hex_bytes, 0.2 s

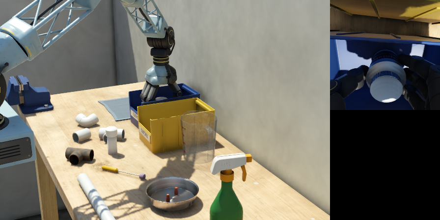R -27 712 1975, -1 100 0, -91 -1 -41, 62, tips 0 -42 176, 30 32 177, 0 44 178, -30 30 177. Camera 776, -1 34 94, 100 2 0

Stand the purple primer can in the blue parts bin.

800806801800800800979800800800800800800800800800800800800
